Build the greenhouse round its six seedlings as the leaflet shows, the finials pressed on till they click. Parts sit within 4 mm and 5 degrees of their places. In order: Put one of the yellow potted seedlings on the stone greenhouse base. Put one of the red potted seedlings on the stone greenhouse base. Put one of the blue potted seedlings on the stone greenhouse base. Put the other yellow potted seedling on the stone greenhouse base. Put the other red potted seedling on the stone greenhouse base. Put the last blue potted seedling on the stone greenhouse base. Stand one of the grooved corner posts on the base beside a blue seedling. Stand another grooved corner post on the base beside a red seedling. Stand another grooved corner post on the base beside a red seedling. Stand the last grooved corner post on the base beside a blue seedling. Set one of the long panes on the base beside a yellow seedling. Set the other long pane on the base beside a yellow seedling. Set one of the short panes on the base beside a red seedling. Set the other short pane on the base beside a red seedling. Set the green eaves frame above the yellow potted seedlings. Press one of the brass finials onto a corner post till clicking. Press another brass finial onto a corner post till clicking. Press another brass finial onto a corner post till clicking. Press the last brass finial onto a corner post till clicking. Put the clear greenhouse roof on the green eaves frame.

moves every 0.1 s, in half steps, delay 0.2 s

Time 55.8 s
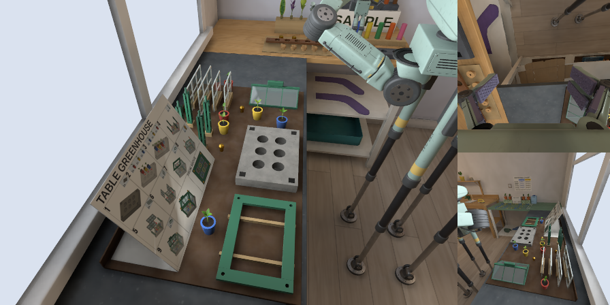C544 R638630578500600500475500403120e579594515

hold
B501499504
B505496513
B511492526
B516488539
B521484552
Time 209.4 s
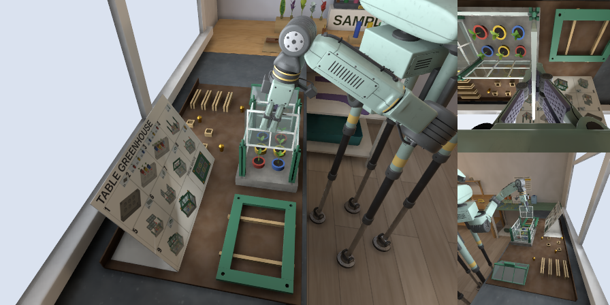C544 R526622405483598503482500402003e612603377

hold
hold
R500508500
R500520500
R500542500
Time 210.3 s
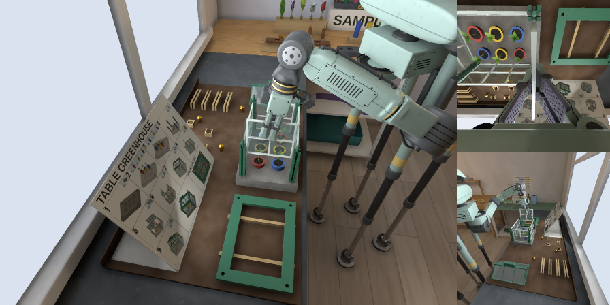C544 R526631405483599503482500402003e615606376

R500572500e512540491
R500558500e508534493
R500542500e505524496
R500530500e504514497
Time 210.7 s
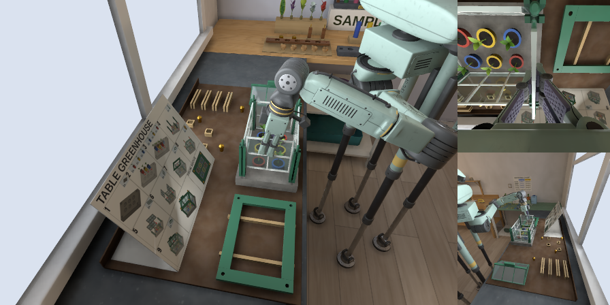C544 R526647405483598503481500402003e617614374

R500518500e503506499
hold
hold
R500502500500500500514
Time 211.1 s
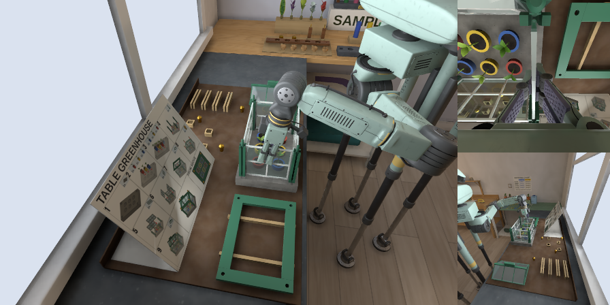C544 R526654405483598503481500402003e618618374

hold
hold
hold
hold
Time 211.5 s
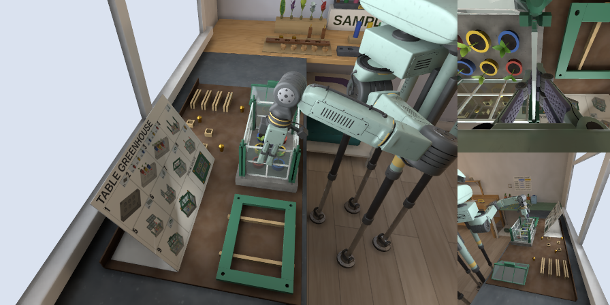C544 R526654405483599503481500402008e618618374

hold
hold
R500490500
R500478500
R500458500
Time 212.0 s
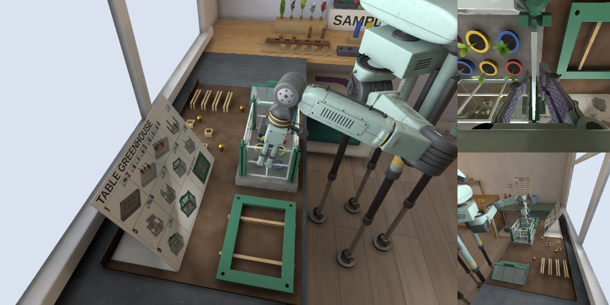C544 R526654405483598503481500402020e618618374

R500440500
R498424499500498500500e490454510
R497418496501496498500
R494432490501490498500
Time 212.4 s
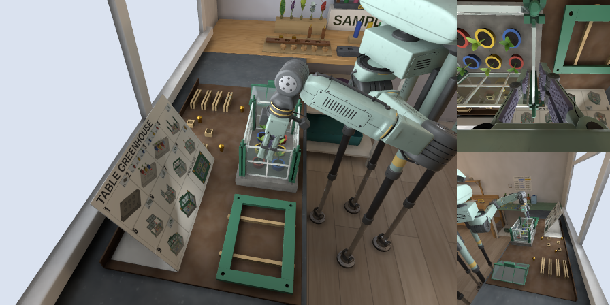C544 R526646405483598503482500402020e617614374

R490458481499482497500
R485482469499474497500
R481502465499468497500
R478520461500464496500e491488504
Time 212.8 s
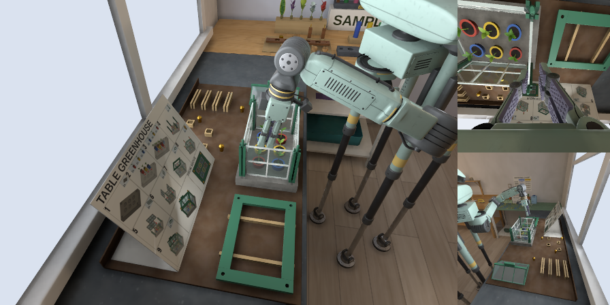C544 R524631402484599501491500400020e614605377

R478530461500462496500
R478532461499462497500
R478532461499464497500
R478534461502464496500
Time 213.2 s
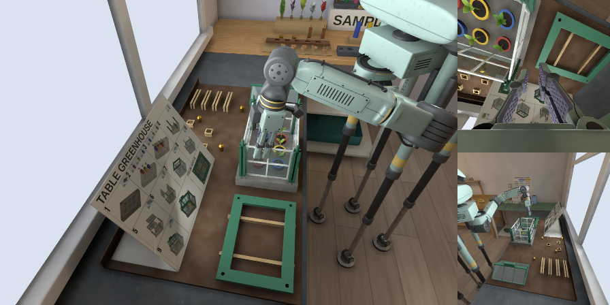C544 R520635395487599499514500401020e612603378

R478534461502464496500e484502500
R478534461501462498500e483500502
R478534461501462498500e481502501
R478534461502464496500
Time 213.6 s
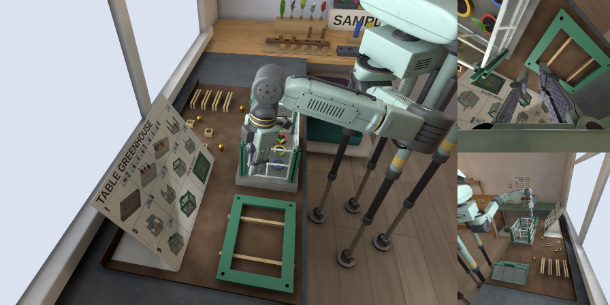C544 R515643386491600496543501410020e608604377

R479534459502462496500
R480534462501464498500
R478534461501462498500
R478534461502464496500
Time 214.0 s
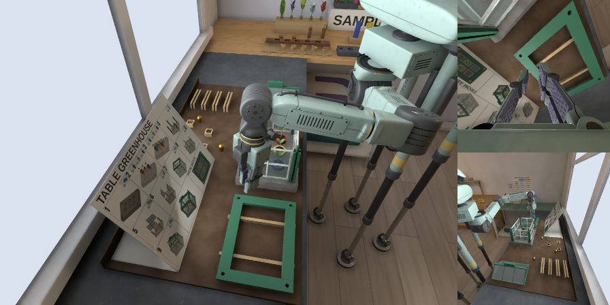C544 R510649378494600496564500423020e603605378

R478536461504462497500
R478534461503462499500e471512503
R480534462503464499500e473510504
R478534461503464499500
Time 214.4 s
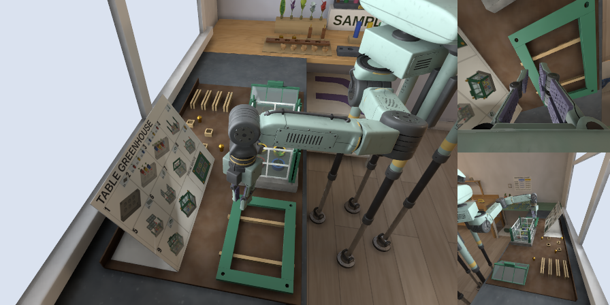C544 R505658369498600497584500446020e596609378

R479532464503466499500
R481528467503468499500
R486522475500474500500
R489516483500484500500
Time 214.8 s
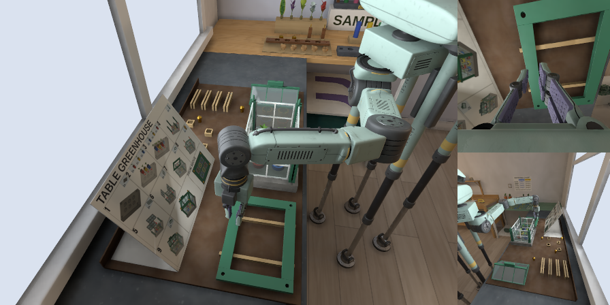C544 R501664362500600499594500467020e590612379

R492510489500490500500
hold
hold
hold
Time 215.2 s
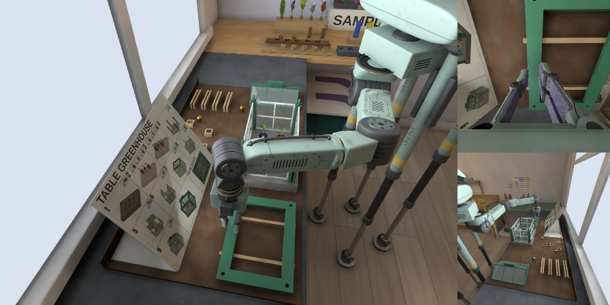C544 R499668358500600501598500481020e586615379

R501508498499500502528
R502516496
R502526496
R501532498e504508497
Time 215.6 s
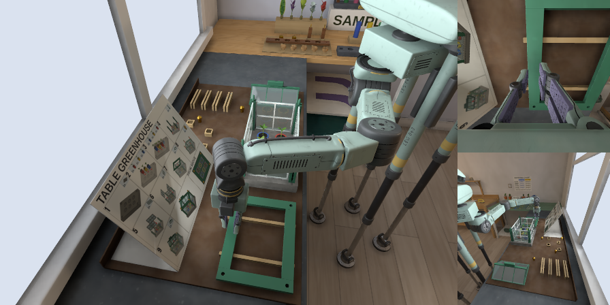C544 R499669358500600500598500481022e586615379

R500534500
R500530500
R500526500
R500520500
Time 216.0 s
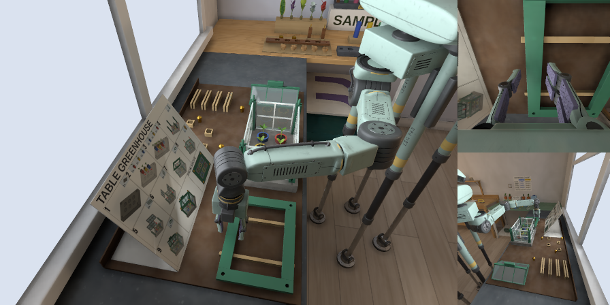C544 R499674357500600500598500481048e587617379

hold
R500504500
hold
hold
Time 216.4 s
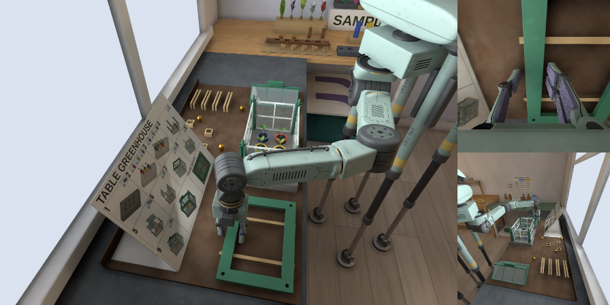C544 R499679357500600500598500481048e587620378

R500500500500500500460
R500500500500500500460
R500500500500500500460
R500500500500500500460
R500500500500500500465
hold
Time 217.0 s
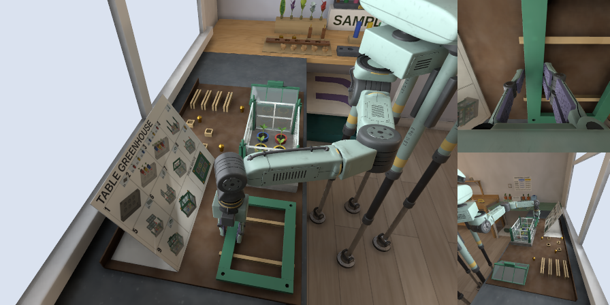C544 R499679357500600500598500481031e587620378

hold
hold
R500496500
R500490500
R500476500
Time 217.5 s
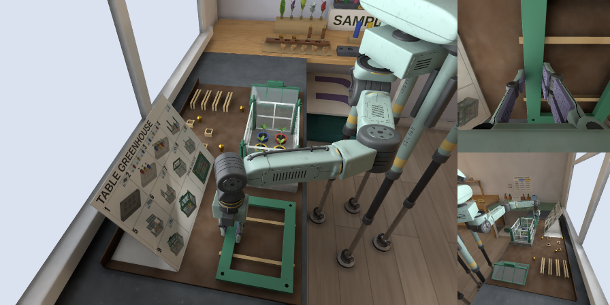C544 R499679357500600500598500481029e587620378

R503460499
R502450501
R500446500
R499456502e493474508
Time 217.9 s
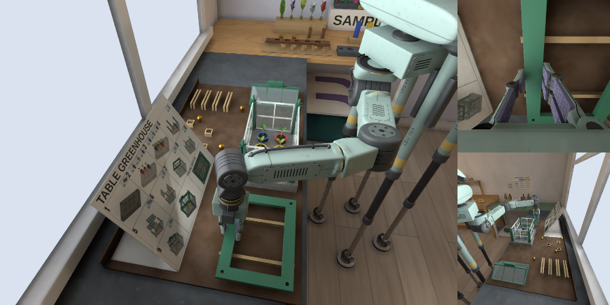C544 R499674357499600500598501481029e588618378

R500470500
R500484500
R500492500
R500496500499500497500
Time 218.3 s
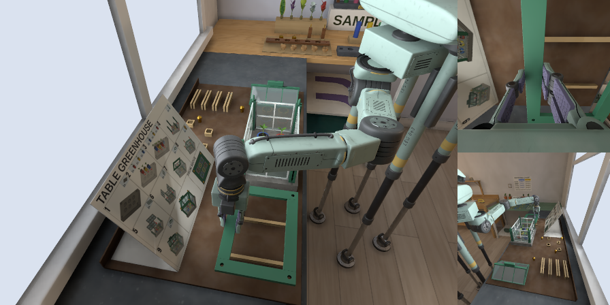C544 R499666357499600500598501481029e587613379

hold
hold
R502490501
R501478503
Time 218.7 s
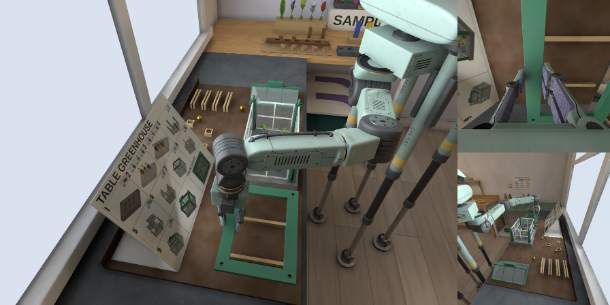C544 R499665357499600500598501481029e586613380

R501456503
R501438507
R503416515e496456516
R505404525e499448520
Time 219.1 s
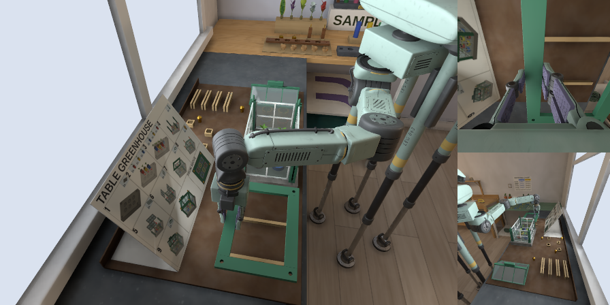C544 R499660357499600500598500481029e586611380

R507400538e500448521
R510408553e508454518
R512422570e513458514
R516436584e518460512
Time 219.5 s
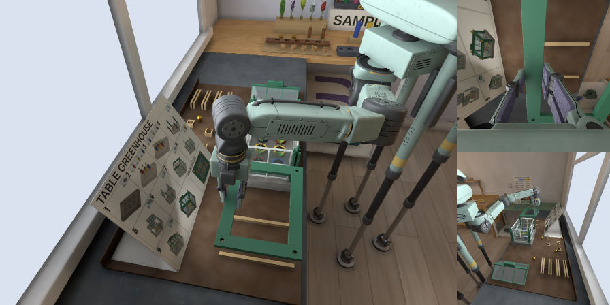C544 R500642363499600500598501481029e586602383

R518456594e520468509
R517472603e521476507
R517482607e517480507
R518488610e511480508
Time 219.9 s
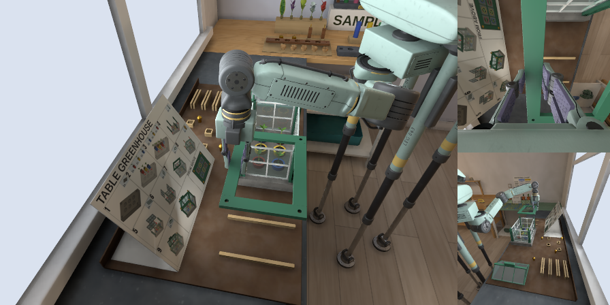C544 R503628379499600499598501482029e590593386

R518490605e509480509
R518492605e496496503
R519494608e484510500
R517498607e482504504
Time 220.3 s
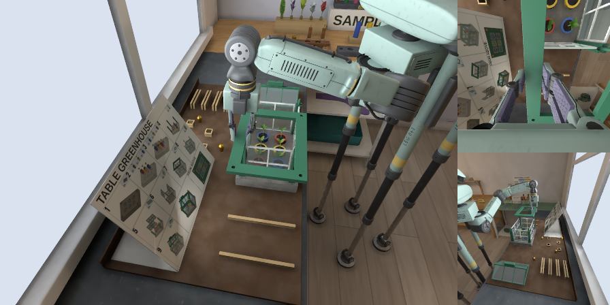C544 R506625399499600499598501482029e593589387

R517504607e483492511
R517510603e474502506
R515524585e467526498
R510534562
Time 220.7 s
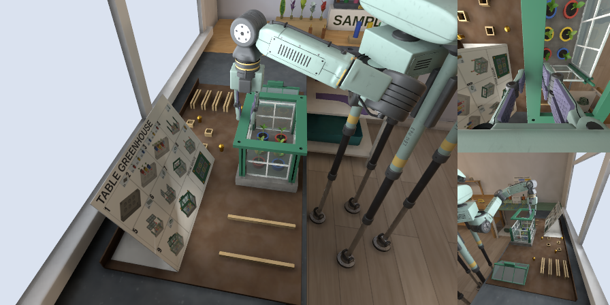C544 R511625424499600499598501482029e591588388

R504532534
R503522515
R502512505
hold
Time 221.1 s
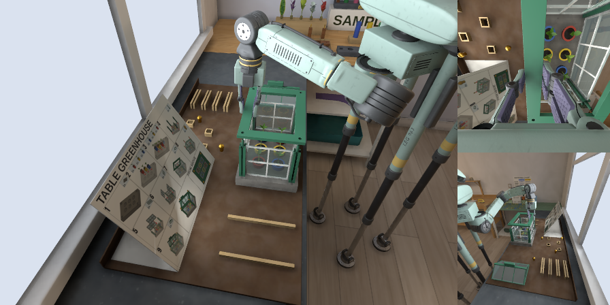C544 R513631437499600499598500481029e586592388

R500500500
hold
hold
R500504500
R500508500
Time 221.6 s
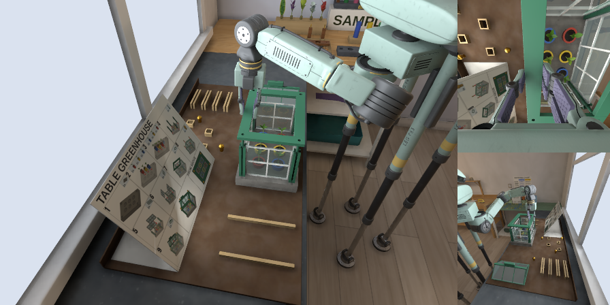C544 R514632438500600500598500481029e586593388

R500510500
R500510500
R500512500
R500512500
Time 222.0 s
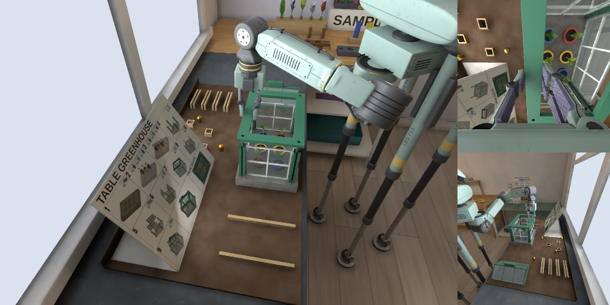C544 R513634438500600500598500481029e586594387

R500516500
R500518500501500498500
R500516500
R500512500
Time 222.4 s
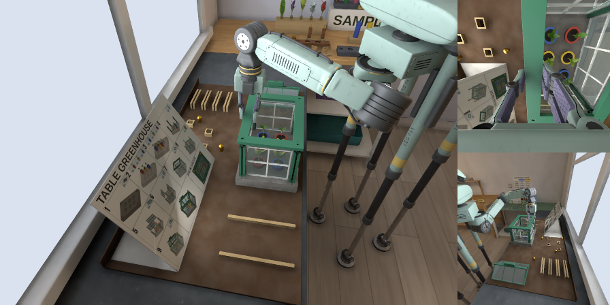C544 R513637438499600500598501481029e585595387

hold
hold
hold
R500500500500500500513
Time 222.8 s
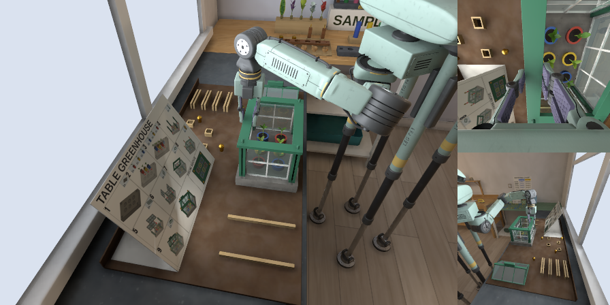C544 R513640438500600500598500481029e585597386

hold
hold
hold
hold
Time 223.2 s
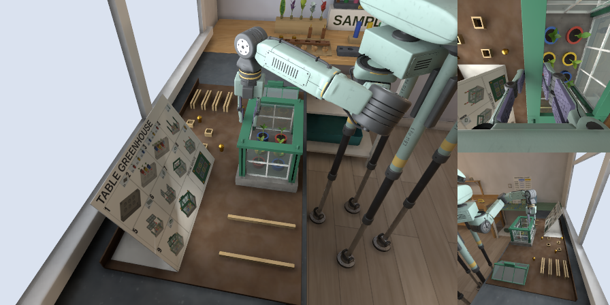C544 R513640438499600500598501481033e585597386

hold
R500496500
R500486500
R497472501500502500500
R491458504500506500500
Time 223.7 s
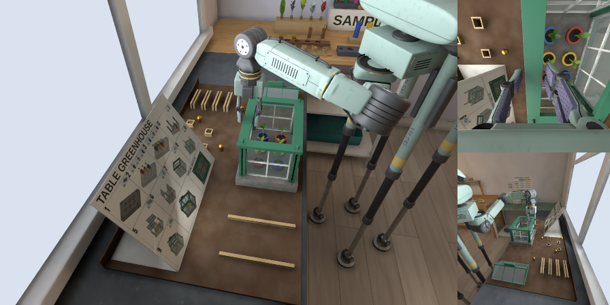C544 R513640438500600500598500481042e585597386

R478456511498512499500
R463466519494522499500e456478531
R447482526492530498500e441484538
R436490534493534496500e428492545
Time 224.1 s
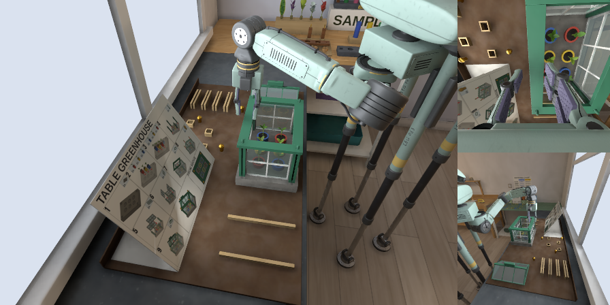C544 R511632439500600500597500477042e582594388

R433500536493536496500e426500549
R432508538492538498500
R431516540492538498500
R433522536492538498500
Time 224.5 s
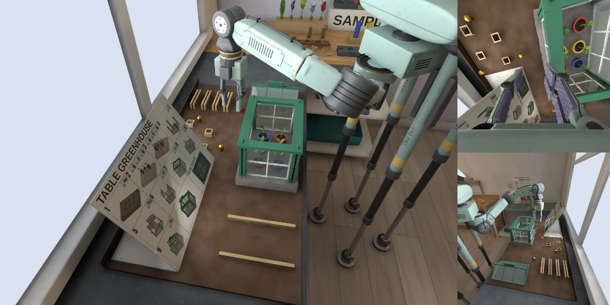C544 R499629446502600495589496455042e568592398

R432528534494538499500
R432532529493538501500
R434536526491536500500e454514548
R435540524492538498500
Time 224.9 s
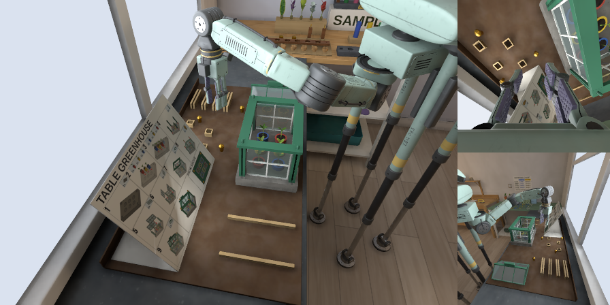C544 R484634454502599489573491432042e554595409

R435542519492538498500
R435546515494538499500
R433548510493538501500
R433548502493538501500
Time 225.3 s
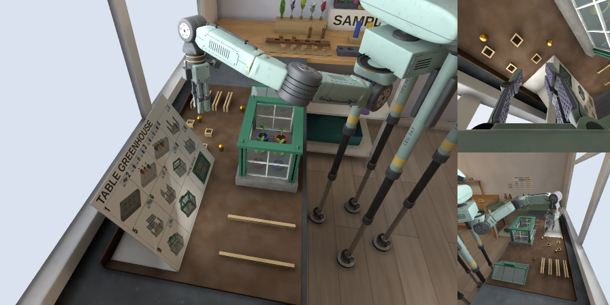C544 R471641459501599483552485416042e544600420

R438548496492536498500
R445546493494532499500
R451544490496526500500e483520527
R457544486497516501500
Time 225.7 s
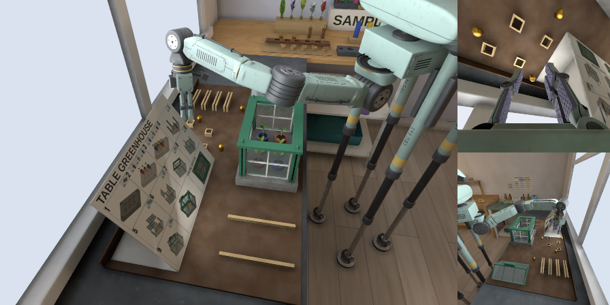C544 R457651460497598479527480406042e536606429

R460544481497508501500
R462546477
R468542476
R478532481
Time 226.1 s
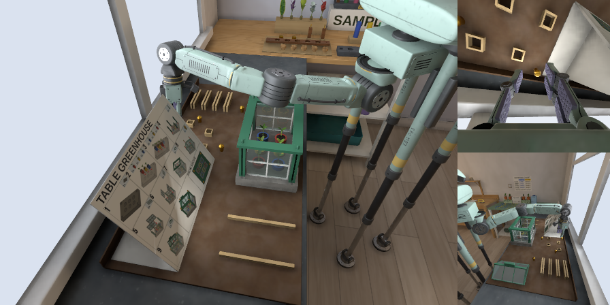C544 R448660457495597477514477404042e533611435

R488518489
R496506495
hold
hold
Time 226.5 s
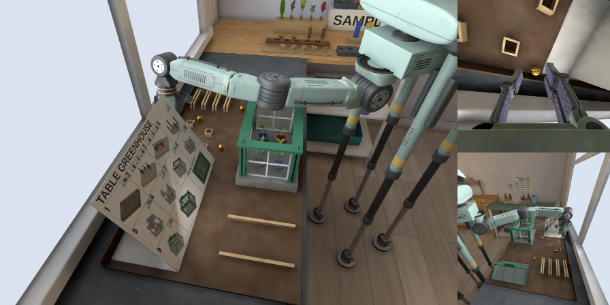C544 R443667454495597477514477404042e531616438

hold
R497508496499500502487
R496518491501500503500
R494526486
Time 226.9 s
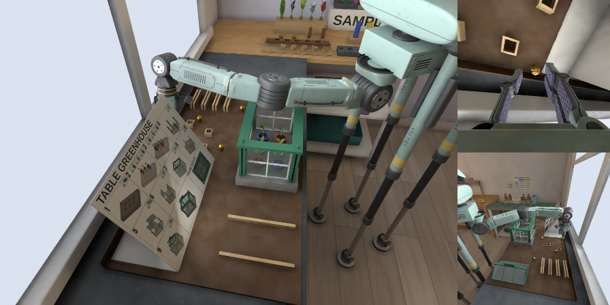C544 R443667454495597476514477404042e531616438

R492530485
R492532489
R495528493
R497520494
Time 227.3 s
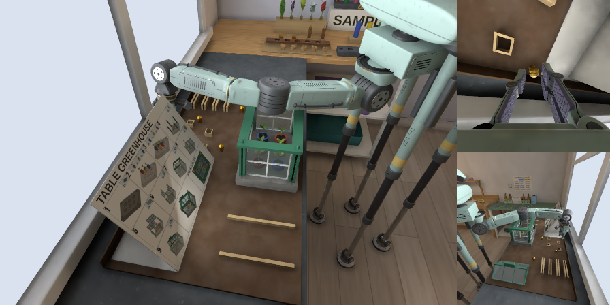C544 R441673451494597477514478404029e531619436

R496514495
R496508498
hold
hold
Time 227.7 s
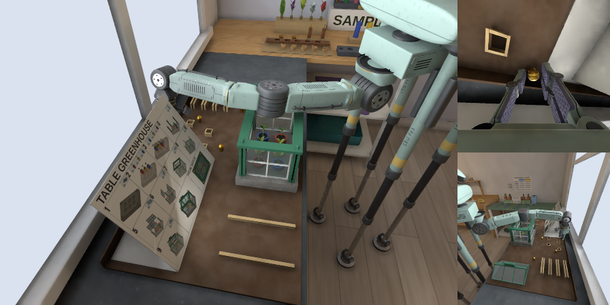C544 R441677450494597477514478404029e530621436

hold
R500500500500500500471
hold
hold
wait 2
